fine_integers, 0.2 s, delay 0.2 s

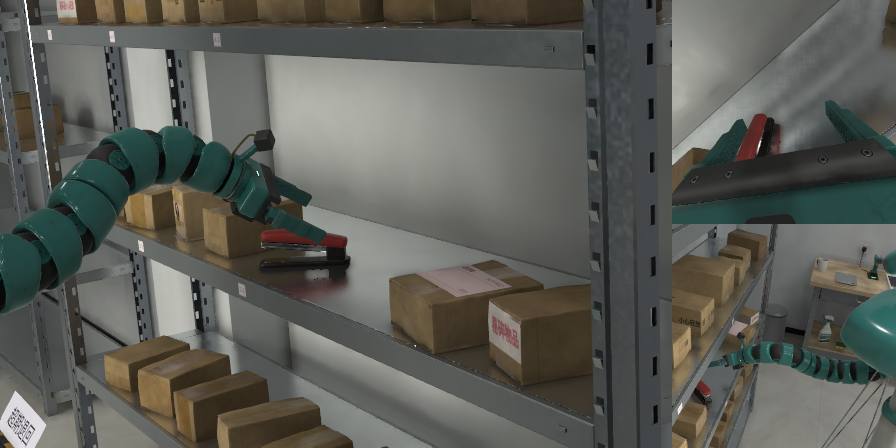R 494 493 103, 70 47 -54, 38 -88 -28, 110. Camera 935 -1113 469, -24 95 -22, 97 22 -8
49442,49262,10333,-24153,-3139,-11866,11000

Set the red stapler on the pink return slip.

44264,56027,8977,-24264,-6683,-12951,11000
